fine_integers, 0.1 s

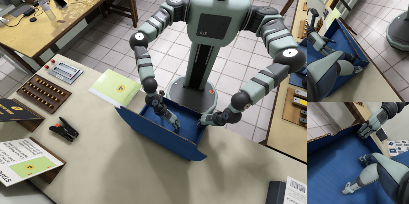R 581 -90 815, 0 -3 -100, 25 97 -3, 81, tips 13 -11 103, 17 89 104, 2 94 104, -10 90 102. L 542 103 824, 2 23 -97, 8 97 23, 5, tips 12 -42 104, 17 -58 104, 4 -60 104, -10 -62 102. Base. Camera 887 -31 1606, -44 -21 -87, -31 95 -6
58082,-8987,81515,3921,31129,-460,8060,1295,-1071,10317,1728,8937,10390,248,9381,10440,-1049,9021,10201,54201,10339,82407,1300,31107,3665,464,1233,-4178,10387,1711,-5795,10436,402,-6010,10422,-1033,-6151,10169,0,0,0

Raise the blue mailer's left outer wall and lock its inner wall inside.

57980,-9196,81099,3928,31199,-696,7375,1326,-1068,10268,1731,8932,10392,468,8203,10650,-1045,9037,10196,54329,10283,82200,1229,31087,3760,0,1736,-6757,8932,1689,-4712,10134,400,-5156,10113,-1023,-5732,10097,3,-3,-1
